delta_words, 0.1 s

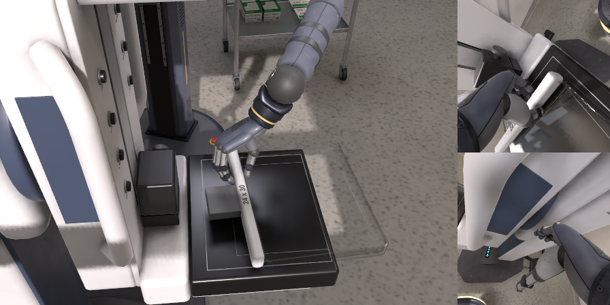R -310 412 822, 0 100 0, -27 0 -96, 96, tips 15 -12 123, 21 106 124, 4 106 125, -13 107 122, -28 104 102. L 17 683 662, 6 95 -30, 100 -7 -1, 19, tips 17 -28 124, 19 -63 126, 5 -61 125, -13 -57 121, -28 -59 109. Camera 723, 0 68 73, 100 0 0

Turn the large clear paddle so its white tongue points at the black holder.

R away 1 L left 7 up 1 away 11 cw 5 close 15t495459480i501529486m500512494r501506498l500500500
